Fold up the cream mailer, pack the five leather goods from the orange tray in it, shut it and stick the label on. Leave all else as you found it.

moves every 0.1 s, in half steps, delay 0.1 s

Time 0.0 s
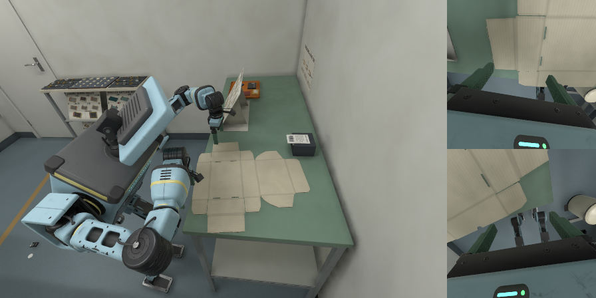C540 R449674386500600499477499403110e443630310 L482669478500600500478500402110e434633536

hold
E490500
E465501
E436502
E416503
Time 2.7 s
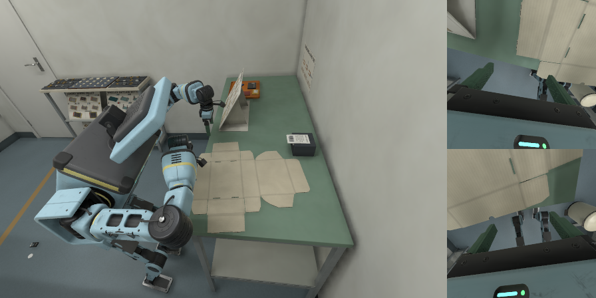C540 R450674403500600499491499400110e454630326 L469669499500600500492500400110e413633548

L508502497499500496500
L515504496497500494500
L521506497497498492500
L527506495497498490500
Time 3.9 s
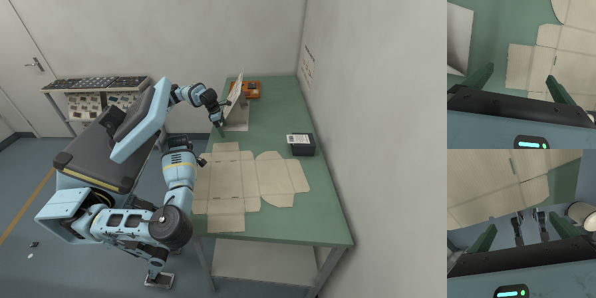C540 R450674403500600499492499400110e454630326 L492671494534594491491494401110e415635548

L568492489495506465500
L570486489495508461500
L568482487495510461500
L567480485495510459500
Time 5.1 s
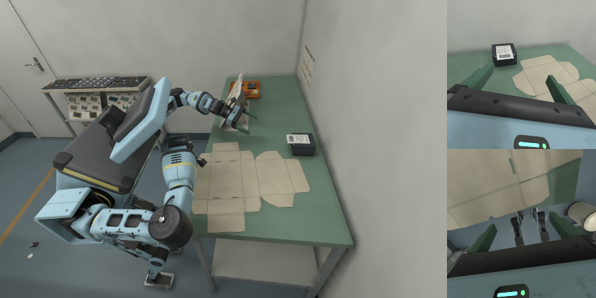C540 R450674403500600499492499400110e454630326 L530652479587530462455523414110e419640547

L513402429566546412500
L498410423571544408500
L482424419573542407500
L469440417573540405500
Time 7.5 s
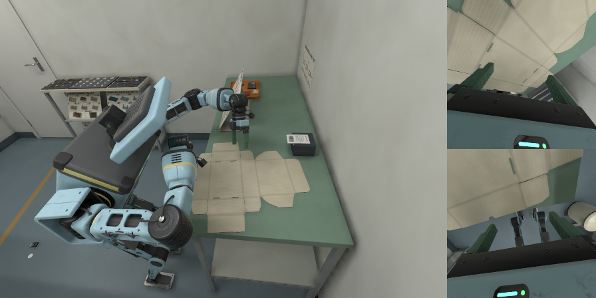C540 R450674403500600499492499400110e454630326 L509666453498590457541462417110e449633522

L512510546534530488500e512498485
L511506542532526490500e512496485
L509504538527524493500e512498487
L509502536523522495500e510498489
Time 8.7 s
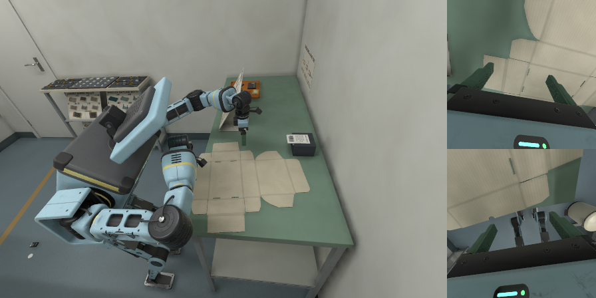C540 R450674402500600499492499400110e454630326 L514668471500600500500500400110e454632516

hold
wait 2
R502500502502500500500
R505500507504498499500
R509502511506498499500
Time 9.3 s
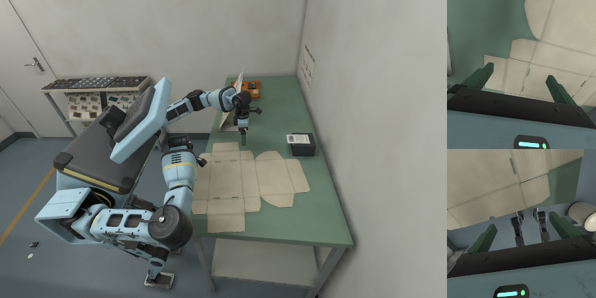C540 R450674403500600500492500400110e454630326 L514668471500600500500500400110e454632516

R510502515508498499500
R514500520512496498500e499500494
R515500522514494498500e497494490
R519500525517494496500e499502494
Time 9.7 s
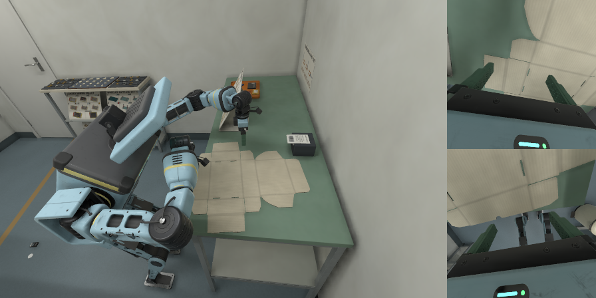C540 R452675406501600507494507400110e454631326 L514668471500600500500500400110e454632516

R522498529519494494500e499506492
R528494532521494493500e499504494
R532494534523492493500e498502488
R535494537525490491500e498504488
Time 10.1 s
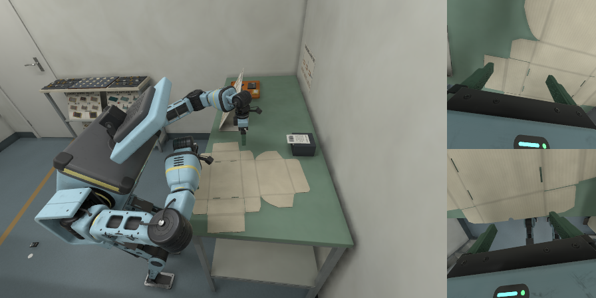C540 R458674413505597522500522403110e454631324 L514668471500600500500500400110e454632516

R539488537528490488500e497504490 L502500500
R543484538528490484500e498510486
R547480539529488482500e498510486
R551476539531488480500e498508488
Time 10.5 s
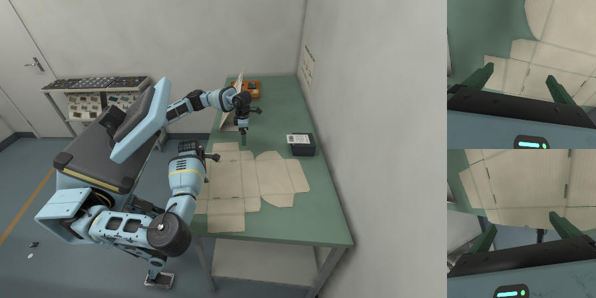C540 R467671421512590542511541410110e454632322 L514668471500600500500500400110e454632516

R556472536531488476500e496506483
R558466532532488472500e496504485
R561460530530486468500e496510483
R563456526531486464500e496512483
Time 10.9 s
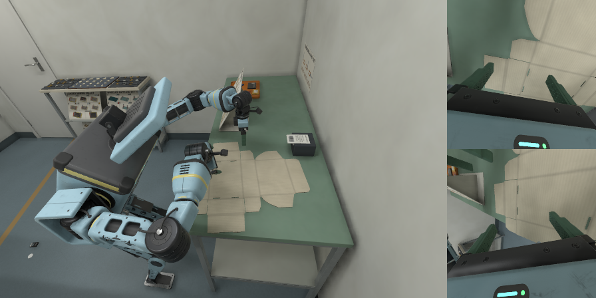C540 R480665429522574563529557423110e453634319 L514668471500600500500500400110e454632516

R564450521532488460500e494506481
R563446512530488458500e494508481
R562442506528488453500e494512481
R561440500527490449500e494514481
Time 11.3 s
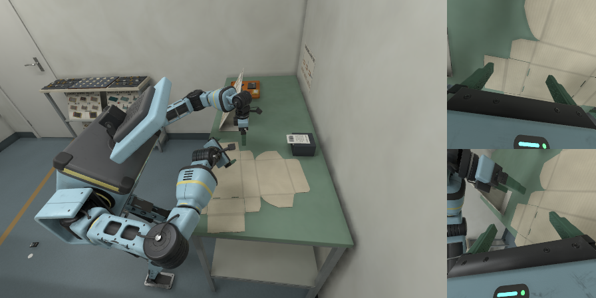C540 R494654433534549580555559440110e452635316 L514668471500600500500500400110e454632516

R555436493525490445500e494510483
R550434486524492443500e494510483
R543434479524492441500e492508481
R538436473520494438500
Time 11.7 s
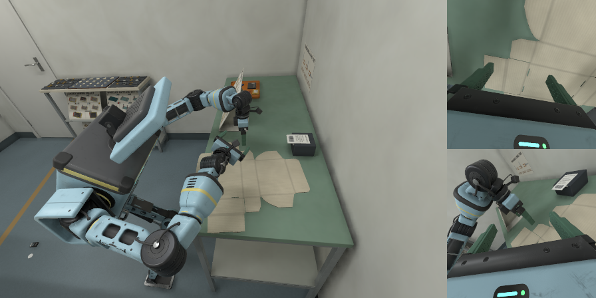C540 R505640431542517589580539454110e451637312 L514668471500600500500500400110e454632516

R530434468519496434500
R519436462517496430500
R509440461516498425500
R497446459512498421500e494516485
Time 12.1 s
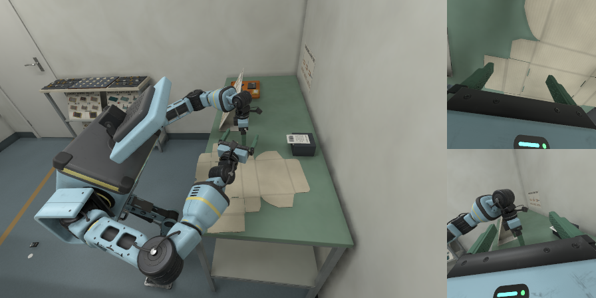C540 R511626423539484591592499460110e449639308 L514668471500600500500500400110e454632516

R485452462507500414500e495504489
R470456466505502404500e497502494
R457470476500502393500e500504500
R445488489495502386500e505502509
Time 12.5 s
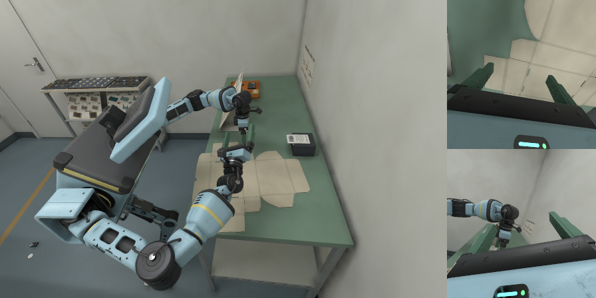C540 R506616416519461590570441460110e448641306 L514668471500600500500500400110e454632516

R439504504491500382500e508498517
R440520514489500386500e511494522
R445536521488498390500e511494524
R453546522490496394500e511492526
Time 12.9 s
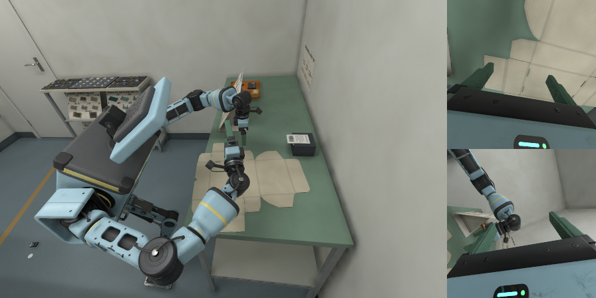C540 R494618417485468593498406467110e449641308 L514668471500600500500500400110e454632516

R459550519489492398500e509486525
R468560516489490402500
R476564513490486404500
R487568508490482408500
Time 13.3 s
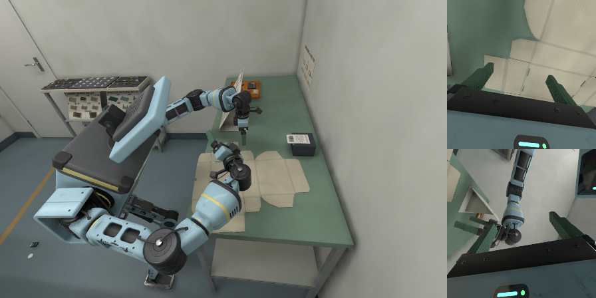C540 R485630421464497593434431472110e451638314 L514668471500600500500500400110e454631516

R494568503487478412500
R501570496487476418500e507488525
R510568489486472422500e507496525
R516566484483470427500e507496525
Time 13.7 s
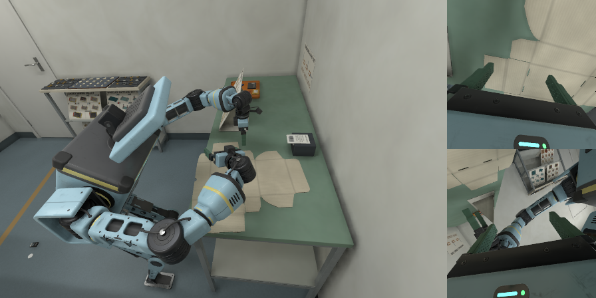C540 R484645421458532585410481462110e453636319 L514668471500600500500500400110e454631516

R521562481483470433500
R525554477482468437500
R530550472480466441500e505486527
R532546470479466447500e505496525
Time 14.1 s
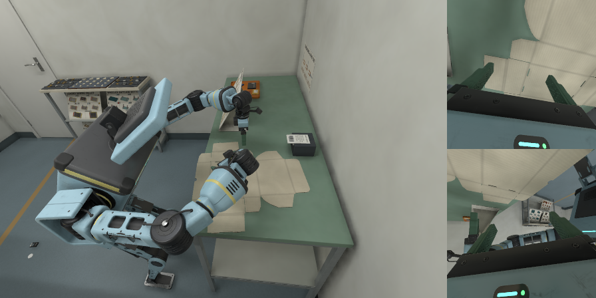C540 R490658416463563568422518440110e455634325 L514668471500600500500500400110e454632516

R535542466478468453500e503496521
R535534464477468457500e502490518
R535524464477468461500e501488520
R533524464476470467500e502496518
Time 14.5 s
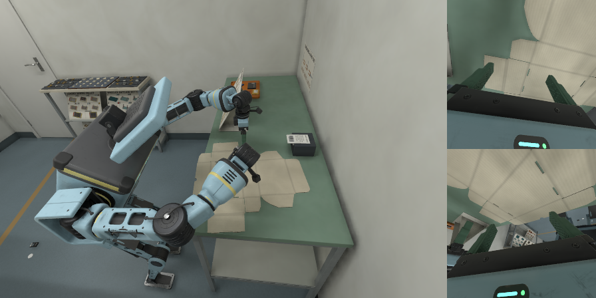C540 R497666408475584547449530419110e455633329 L514668471500600500500500400110e454632516

R533516466478472471500e500496516
R531512464477474475500e500492516
R528506467479476477500e500492514
R526508469478478481500e500496514 Le502510502
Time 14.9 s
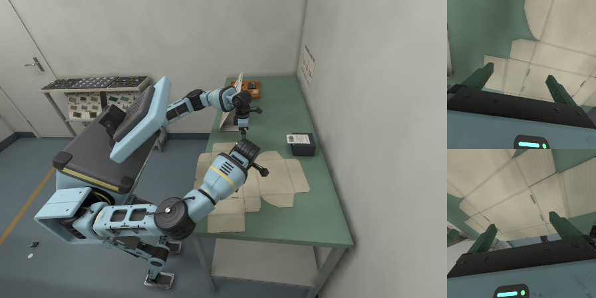C540 R504669400486595527473523406110e456631333 L514667471500600500500500400110e454631516

R524504471480482483500e500496512
R522496475482482485500e498488512
R517502476483484488500e499498508
R517500478485488490500e501498508
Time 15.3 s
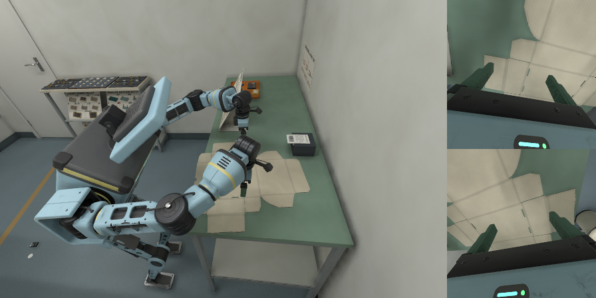C540 R509670394494599512490511401110e456630336 L514668471500600500500500400110e454632516

R515496482487490492500e501498508 Le500504502
R510496485489492494500e499496508
R508498489493492495500e499498504 Le500500502
R507498491494494497500e498498502
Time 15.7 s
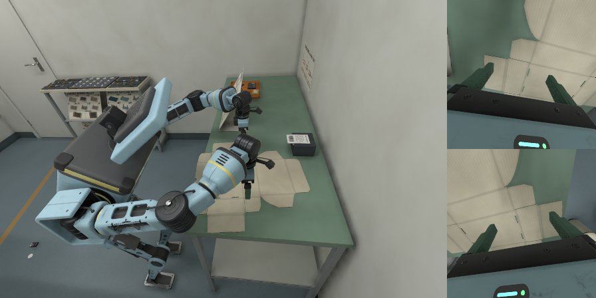C540 R511670390499600502497502400110e456630338 L514668471500600500500500400110e454632516

R505500495496498497500e500498500
Re498502502
hold
hold
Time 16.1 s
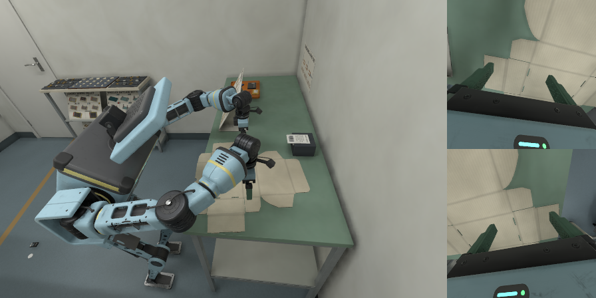C540 R512669389500600500499500400110e456630338 L514668471500600500500500400110e454632516

R500506500500500500460 L500508500500500500460
R500538498500500500460 L498538500500500500460
R502576498500500502460 L498572500500500500460
R504594499500500502460 L498590498500500500460
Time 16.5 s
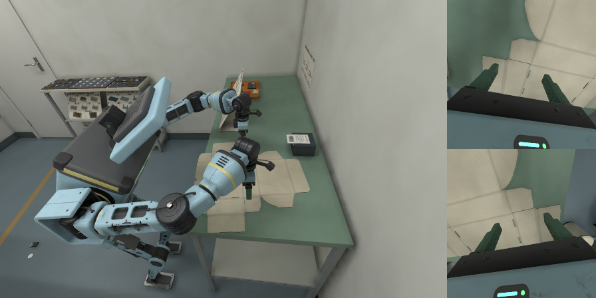C540 R512675389500600500499500400082e456632337 L514674471500600500500500400085e454634517

R502590498500500500460 L498588498500500500460
R500566498500500500460 L498566500498500500460e497522506
R500542498500500500460 L498540500498500498460
R502520500500500500469 L500520500500500498466
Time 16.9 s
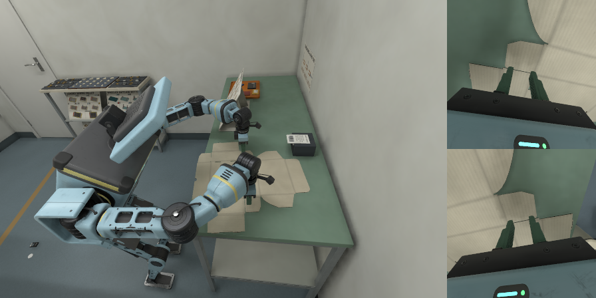C540 R513691389499600500499500400031e457641336 L513689471499600500500500400034e453641519

R500510500 L500510500
hold
hold
hold
R499516504500498498500 L500520500
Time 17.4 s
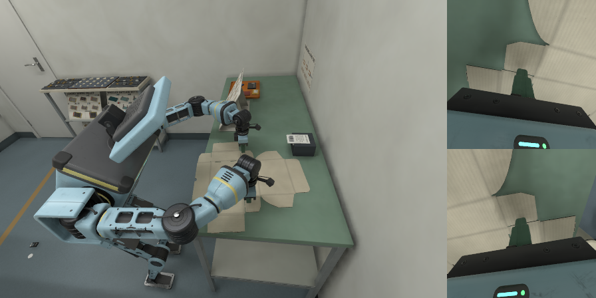C540 R513694389499600500500500400000e457642336 L513692471500600500500500400000e453642519

R497532506 L502538500498502502500
R497536504 L502540500
R500528502 L502528500500500500500
R500516500 L500516500
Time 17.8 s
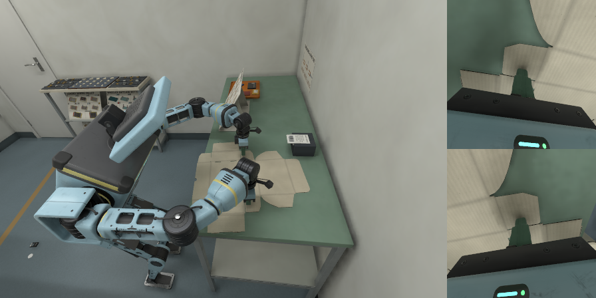C540 R512699390500600500500500400000e457645335 L514698471499600499499499400000e453645519

R500508500
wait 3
R500510498 L500510498
R500510488 L500510486
R499510474 L499510474
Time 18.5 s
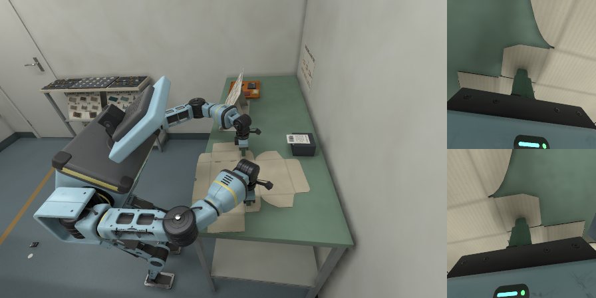C540 R512700390501600500500500400000e457646335 L514699471500600500500500400000e453646519

R501510464 L501510466
R503510462 L501510464
R503510464 L501510466
R502510466 L500510468
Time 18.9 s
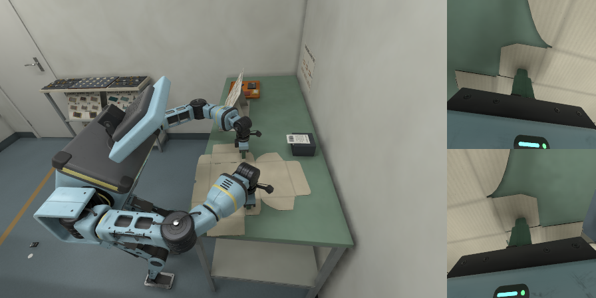C540 R512700385500600501501501400000e456646330 L514699466500600500500500400000e455646516

R501510476 L501510478
R502506486 L499506490
R501488494 L500488498
R501468490 L499468504
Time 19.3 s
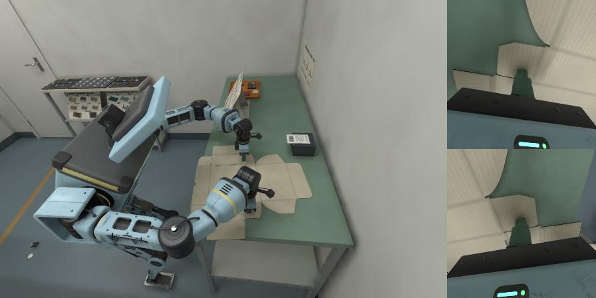C540 R512700380500600501500501400000e456646327 L514699461500600500500500400000e457646513

R501462462 L500464528
R501476434 L499480554
R500488437 L500490564
R501494460 L502492563
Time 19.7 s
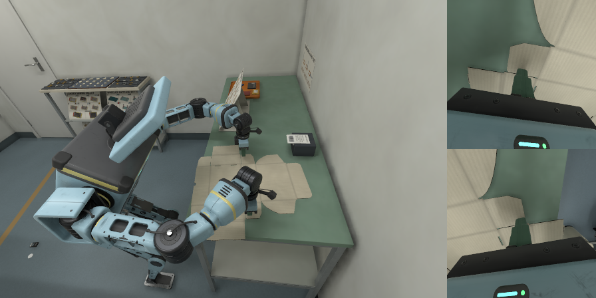C540 R512694372500600500500500400000e454643321 L514694467500600500500500400000e454644517

R501496480 L501494551
L500496532
R500500498 L500498514
L499500506
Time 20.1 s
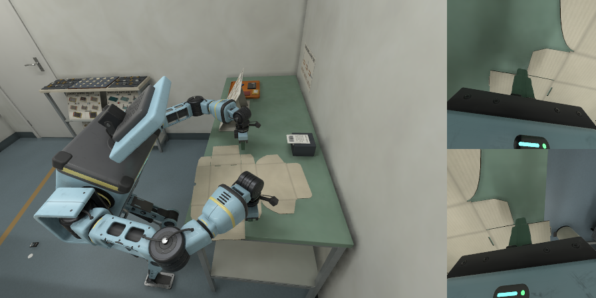C540 R512693366500600500500500400000e453643317 L514692478500600499500499400000e451643522

hold
hold
hold
R499524506 L503524496
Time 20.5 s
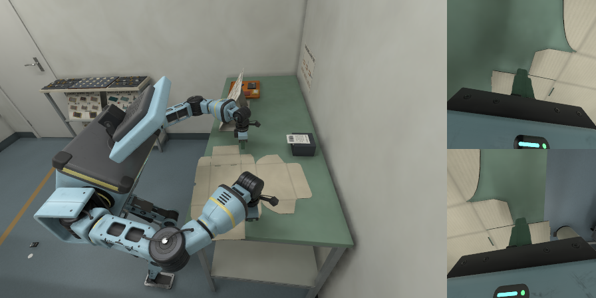C540 R512693366500600500500500400000e453642317 L514692479500600500500500400000e450643523

R497546510500502500500 L503546494500500498500e502510498
R499546508 L501544494
R499528504 L501526496
R500512500
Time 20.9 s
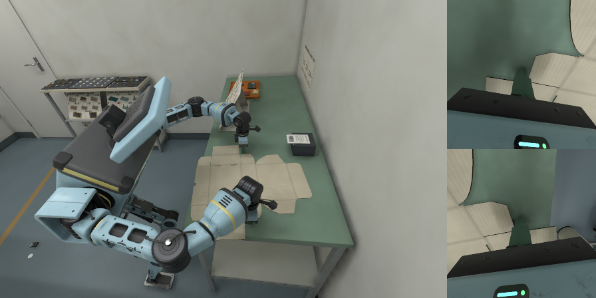C540 R512701368500600500500500400000e453646318 L514700478500600500500500400000e450645522

L500508500
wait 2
R500506502 L500506498
R499504506 L499504494
R498504512 L500502488
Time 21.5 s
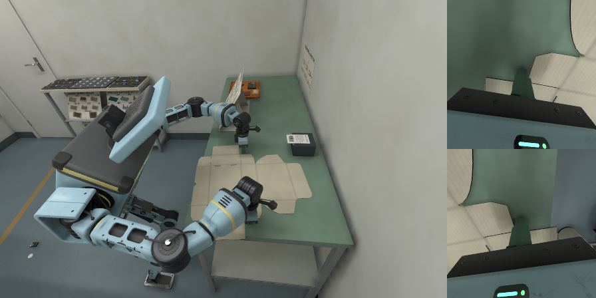C540 R512701368500600500500500400000e453647318 L514700478501600500500500400000e450645522

R500502518 L501500480
R500494514 L500494484
R499484506 L501484494
R499470510 L501470492
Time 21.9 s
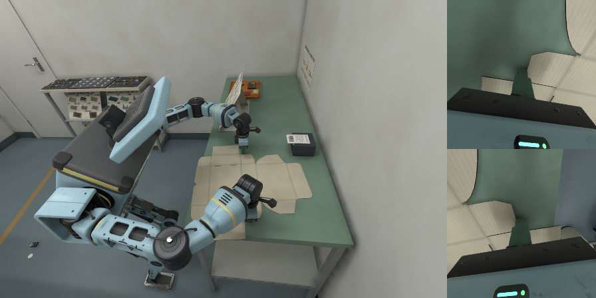C540 R512701370500600499499499400000e454646320 L514699476500600501500501400000e451645521

R498464512 L500464488
R500462516 L500462484
R500464518 L500466482
R500478512 L500480488
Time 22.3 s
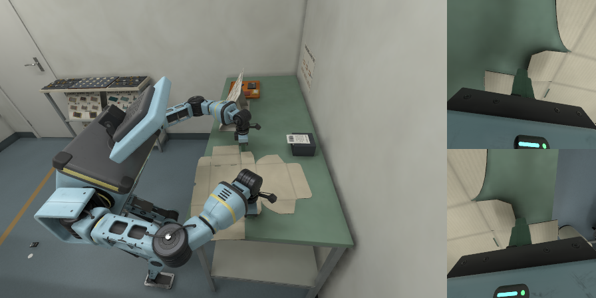C540 R512694371500600499499499400000e454643321 L514693474500600501500501400000e452643520

R500496500 L500496500
R500514486 L500514514
R501528474 L501528526
R501538476 L499538522
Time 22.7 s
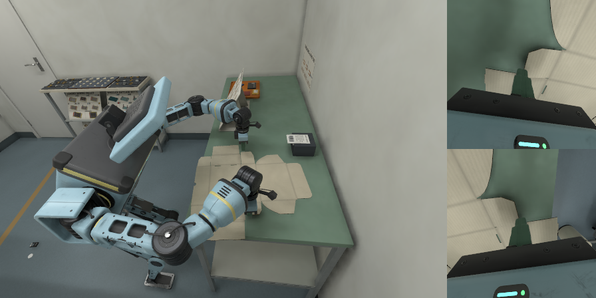C540 R512693371500600500500500400000e454642320 L514691474501600500500500400000e452642521

R500540488 L500540512
R500528498 L500528502
R501512504 L501512496
L501502496
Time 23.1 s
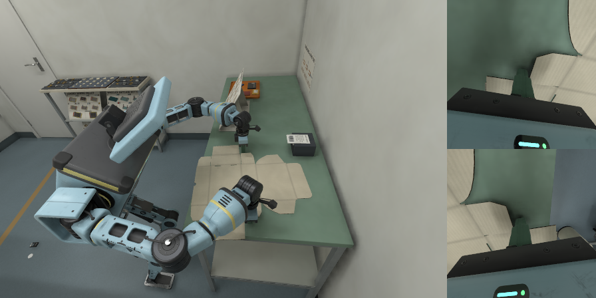C540 R512700368500600500500500400000e453646318 L514698478500600500500500400000e450646522

R500500502
hold
hold
R499500506 L501500494
R498498512 L500498488
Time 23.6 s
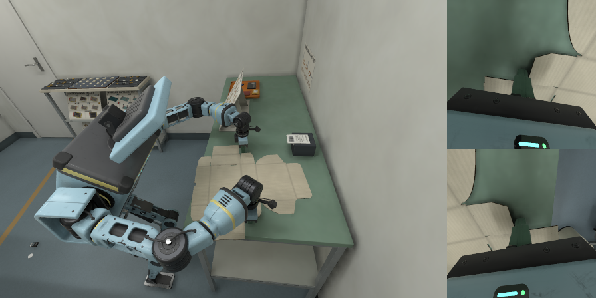C540 R512700369500600500500500400000e453646318 L514699477501600500500500400000e451646522

R500490512 L500490488
R501478508 L501478492
R498468512 L501468490
R498464516500500500500 L500464484
